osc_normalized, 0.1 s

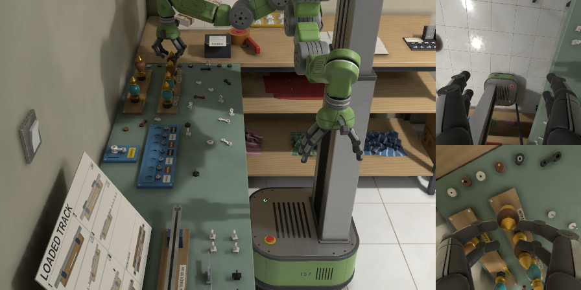R 555 -302 98, -1 0 -100, -93 37 1, 29, tips 19 -23 131, 18 23 131, -18 23 131, -18 -22 131. L 54 565 210, 0 0 -100, 100 7 0, 126, tips 18 74 147, 18 -74 147, -18 -74 147, -18 74 147. Base. Camera 348 1728 1016, 0 -83 -56, -100 0 -1

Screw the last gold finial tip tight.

[-0.021, 0.001, -0.001, -0.002, 0.001, 0.360, 0.54, 0.000, 0.000, 0.000, 0.000, 0.000, 0.000, 0.000, 0.000, 0.000, 0.000, 0.000, 0.000, 0.000, 0.000, 0.000, 0.000, 0.000, 0.000, -1.00, 0.000, 0.000, 0.000, 0.000, 0.000, 0.000, 0.000, 0.000, 0.000, 0.000, 0.000, 0.000, 0.000, 0.000, 0.000]
